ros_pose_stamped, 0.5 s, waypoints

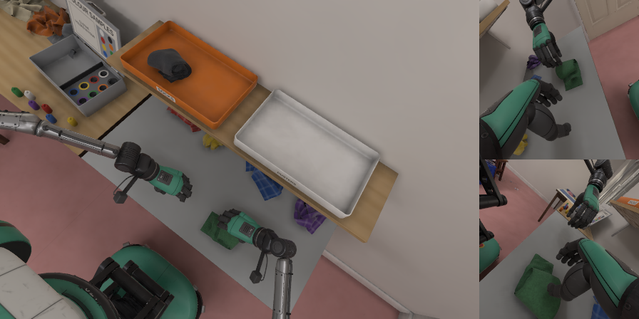R 460 -159 100, -1 26 -97, -7 96 26, 51, tips 15 14 124, 21 81 125, 4 80 125, -12 81 121, -28 83 109. L 434 56 142, -1 0 -100, -34 94 0, 49, tips 15 -15 124, 21 -79 126, 4 -79 126, -13 -80 122, -27 -82 109. Base. Camera 322 -179 978, 38 15 -91, 58 -81 11
right_pose: {position: {x: 0.4605, y: -0.1594, z: 0.1000}, orientation: {x: 0.033, y: -0.991, z: -0.129, w: 0.002}}
right_gripper: {position: 0.0515}
right_thumb: {thumb_x: 0.0145, thumb_y: 0.0139, thumb_z: 0.1239}
right_index: {index_x: 0.0207, index_y: 0.0806, index_z: 0.1254}
right_middle: {middle_x: 0.0043, middle_y: 0.0801, middle_z: 0.1252}
right_ring: {ring_x: -0.0124, ring_y: 0.0806, ring_z: 0.1214}
right_little: {little_x: -0.0276, little_y: 0.0826, little_z: 0.1090}
left_pose: {position: {x: 0.4336, y: 0.0560, z: 0.1416}, orientation: {x: 0.173, y: -0.985, z: 0.000, w: 0.004}}
left_gripper: {position: 0.0494}
left_thumb: {thumb_x: 0.0147, thumb_y: -0.0148, thumb_z: 0.1243}
left_index: {index_x: 0.0206, index_y: -0.0791, index_z: 0.1257}
left_middle: {middle_x: 0.0042, middle_y: -0.0792, middle_z: 0.1257}
left_ring: {ring_x: -0.0127, ring_y: -0.0798, ring_z: 0.1215}
left_little: {little_x: -0.0274, little_y: -0.0823, little_z: 0.1094}
base: {forward: 0.0000, left: 0.0000, turn_left: 0.000}

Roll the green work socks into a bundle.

right_pose: {position: {x: 0.4610, y: -0.1747, z: 0.1083}, orientation: {x: 0.018, y: -0.985, z: -0.172, w: -0.002}}
right_gripper: {position: 0.0516}
right_thumb: {thumb_x: 0.0146, thumb_y: 0.0138, thumb_z: 0.1239}
right_index: {index_x: 0.0207, index_y: 0.0808, index_z: 0.1254}
right_middle: {middle_x: 0.0044, middle_y: 0.0793, middle_z: 0.1251}
right_ring: {ring_x: -0.0124, ring_y: 0.0808, ring_z: 0.1214}
right_little: {little_x: -0.0275, little_y: 0.0821, little_z: 0.1089}
left_pose: {position: {x: 0.4336, y: 0.0562, z: 0.1416}, orientation: {x: 0.173, y: -0.985, z: -0.001, w: 0.004}}
left_gripper: {position: 0.0497}
left_thumb: {thumb_x: 0.0148, thumb_y: -0.0145, thumb_z: 0.1243}
left_index: {index_x: 0.0206, index_y: -0.0792, index_z: 0.1257}
left_middle: {middle_x: 0.0042, middle_y: -0.0793, middle_z: 0.1257}
left_ring: {ring_x: -0.0127, ring_y: -0.0796, ring_z: 0.1215}
left_little: {little_x: -0.0273, little_y: -0.0824, little_z: 0.1094}
base: {forward: 0.0000, left: -0.0001, turn_left: 0.000}
